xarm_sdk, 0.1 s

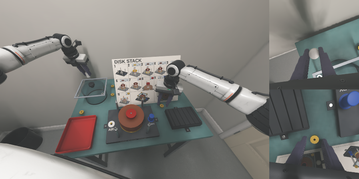R 527 -67 895, 0 0 -100, -4 100 0, 42. L 606 508 972, 27 5 -96, 16 -99 0, 26. Base. Head 15 45. Camera 149 20 1366, 69 18 -71, 25 -97 0
right.set_servo_cartesian([527.4, -67.1, 895.5, -179.9, -0.1, -177.9])
right.set_gripper_position(279)
left.set_servo_cartesian([605.6, 508.3, 972.4, 180.0, -16.1, 9.4])
left.set_gripper_position(170)
base.move(0.0, 0.0, 0.0)
head.move(14.6, 44.9)

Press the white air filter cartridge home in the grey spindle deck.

right.set_servo_cartesian([527.4, -67.1, 895.8, -180.0, -0.1, -178.0])
left.set_servo_cartesian([596.7, 499.0, 989.4, 180.0, -16.1, 5.4])
left.set_gripper_position(1)
base.move(0.1, 0.0, 0.0)
